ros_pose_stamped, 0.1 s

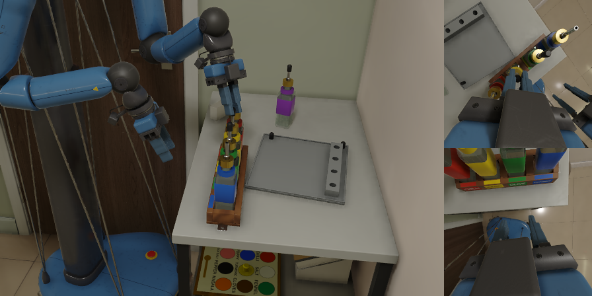R 311 -131 130, 40 14 -91, 32 -95 0, 45. L 450 -19 221, 34 -26 -91, -60 -80 0, 14. Base. Camera 771 -1067 807, -26 80 -54, 94 33 2
right_pose: {position: {x: 0.3111, y: -0.1313, z: 0.1296}, orientation: {x: -0.963, y: -0.159, z: -0.215, w: 0.035}}
right_gripper: {position: 0.0448}
left_pose: {position: {x: 0.4502, y: -0.0193, z: 0.2214}, orientation: {x: 0.925, y: -0.311, z: 0.206, w: 0.069}}
left_gripper: {position: 0.0139}
base: {forward: 0.0000, left: 0.0000, turn_left: 0.000}

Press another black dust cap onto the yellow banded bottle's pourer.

right_pose: {position: {x: 0.3111, y: -0.1312, z: 0.1294}, orientation: {x: -0.963, y: -0.159, z: -0.215, w: 0.035}}
left_pose: {position: {x: 0.4503, y: -0.0194, z: 0.2209}, orientation: {x: 0.925, y: -0.312, z: 0.205, w: 0.068}}
left_gripper: {position: 0.0279}
base: {forward: 0.0002, left: -0.0001, turn_left: 0.000}
